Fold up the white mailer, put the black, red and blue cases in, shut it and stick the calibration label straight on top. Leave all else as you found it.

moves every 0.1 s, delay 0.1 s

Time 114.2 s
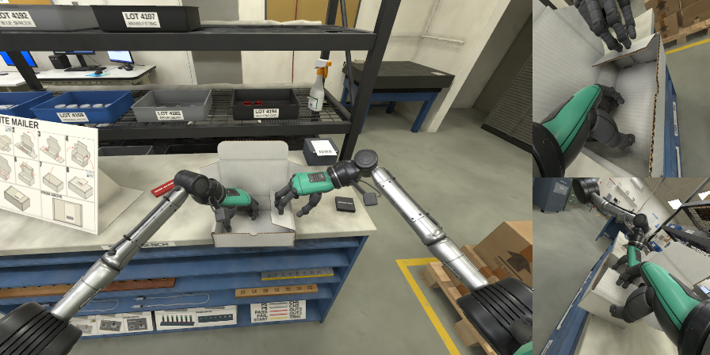C539 R520608346466594500406466496041t515519624i524574626m506576625r490540567l478539560e593590277 L485626353499600501420500440065t514494625i523415625m506413625r490460565l479461558e423591269 E492536

R494518502501501480500i500502500
R498516502501501482500i500501500
R500511502501500489500i500499500
R500505502500500495500i500499500m500499500
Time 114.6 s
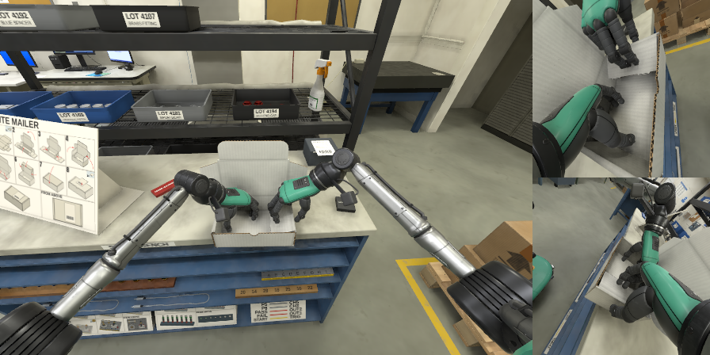C539 R519614347491600501400491497042t515519624i524576625m506576625r490540567l478539560e592588282 L485626353499600501420500440065t514494625i523414625m506413625r490460565l479461558e423591269 E492536

Rm500499500
hold
hold
R502503501500498499500t500505500i500495500m500501500
R502505501500496498500
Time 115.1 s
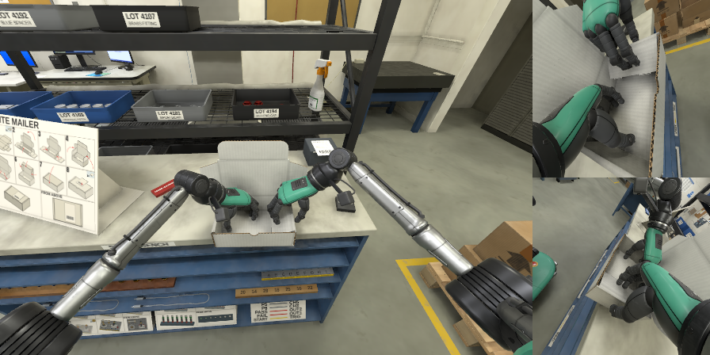C539 R519615347493600501400493497041t515519624i524575625m506575625r490540567l478539560e591587283 L485626353499600501420500440065t514494625i523414625m506413625r490460565l479461558e423591269 E492536

R503506502500496497500t500505500i500499500
R503505502500496497500t500504500
R503505501500496497500t500504500
R503505501500496497500t499504500i500499500
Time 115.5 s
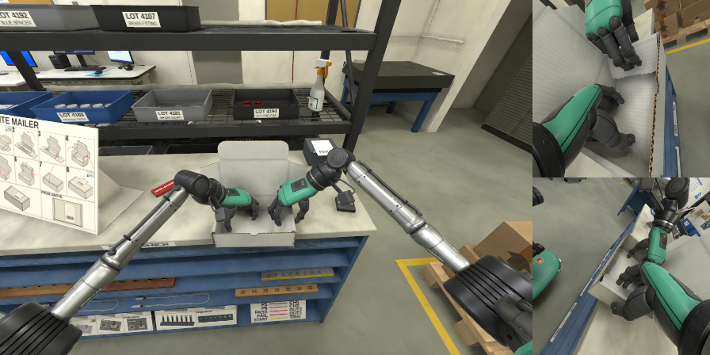C539 R520616347496600501400496492036t516525624i524575626m506576625r490540567l478539560e591586284 L485626353499600501420500440065t515494625i523414625m506413625r490460565l479461558e423591269 E492536

R503505501500496497500t499504500
R503505501500495496500t500504500
R503505501500495496500t500504500
R503505502500496497500t500503500
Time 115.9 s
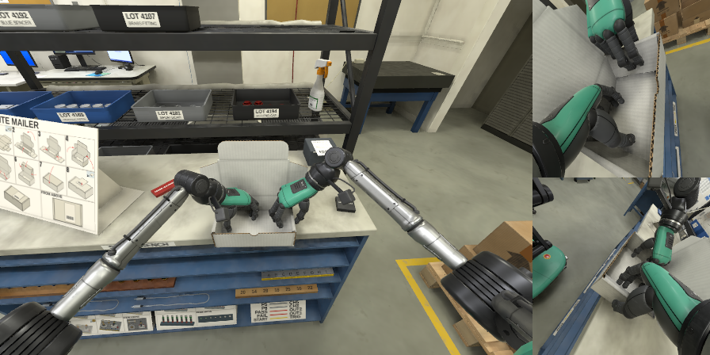C539 R521618347500600501401500486031t515530624i524575626m506576625r490540567l478539560e590586285 L485626353499600501420500440065t515494625i523414625m506413625r490460565l479461558e423591269 E492536

R503505501500496497500t500503500
R502505501500496497500t500504500
hold
R501502502500499499500t500504500
